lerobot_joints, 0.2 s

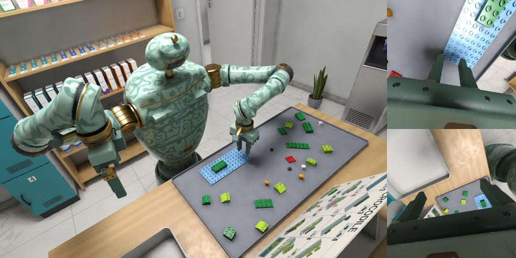R joints 159 60 -109 95 -130 159 -105, 440 -365 1152, -1 -1 -100, -96 29 0, 110. L joints 109 38 -94 125 -121 105 -29, 418 122 874, 0 0 -100, -99 -12 0, 31. Torso joints 201. Base. Camera 855 -390 1542, -66 42 -62, 61 78 -13
{"right_j1.pos": 159.1, "right_j2.pos": 59.6, "right_j3.pos": -108.7, "right_j4.pos": 94.6, "right_j5.pos": -129.9, "right_j6.pos": 159.0, "right_j7.pos": -105.2, "right_grip.pos": 100, "left_j1.pos": 109.0, "left_j2.pos": 37.6, "left_j3.pos": -93.8, "left_j4.pos": 125.3, "left_j5.pos": -121.3, "left_j6.pos": 105.1, "left_j7.pos": -28.7, "left_grip.pos": 28, "t1.pos": 201.3, "forward.pos": 0.0, "left.pos": 0.0, "turn_left.pos": 0.0}

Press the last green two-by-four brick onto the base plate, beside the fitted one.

{"right_j1.pos": 159.1, "right_j2.pos": 59.6, "right_j3.pos": -108.7, "right_j4.pos": 94.6, "right_j5.pos": -129.9, "right_j6.pos": 159.0, "right_j7.pos": -105.3, "right_grip.pos": 100, "left_j1.pos": 110.0, "left_j2.pos": 46.9, "left_j3.pos": -95.0, "left_j4.pos": 125.0, "left_j5.pos": -121.0, "left_j6.pos": 105.0, "left_j7.pos": -32.7, "left_grip.pos": 28, "t1.pos": 201.3, "forward.pos": 0.0, "left.pos": 0.0, "turn_left.pos": 0.0}
